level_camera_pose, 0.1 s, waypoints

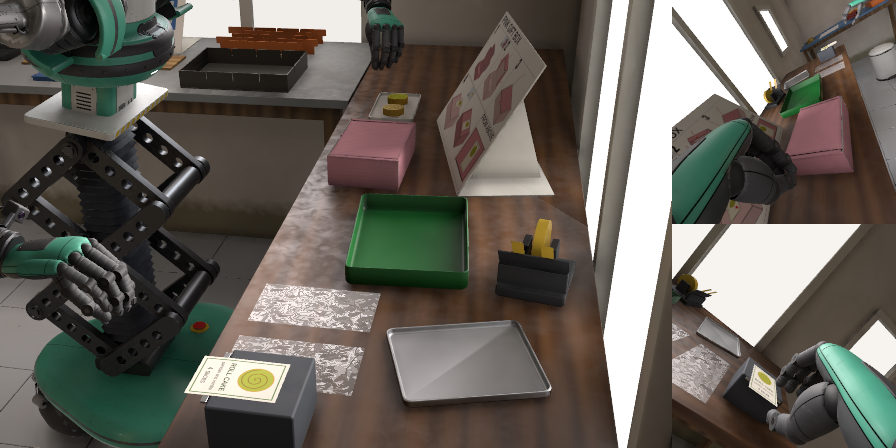R -294 574 893, 60 79 -16, 78 -61 -12, 28, tips 15 25 124, 21 68 125, 4 68 126, -13 69 122, -27 71 109. L 81 558 1868, -5 93 -37, -22 35 91, 0, tips 14 -41 124, 21 -51 126, 4 -51 125, -12 -51 121, -27 -53 109. Base. Camera 1481, -1 46 89, 100 2 0
R427643473560579484578439488028t500500500i500500500m500500500r500500500l500500500 L520640717495593463478535591000t500500500i500500500m500500500r500500500l500500500 B500500500

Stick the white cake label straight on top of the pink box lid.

R427643473559579485579439488028t500500501l500501500 Lt500497499i501502500 B540449516
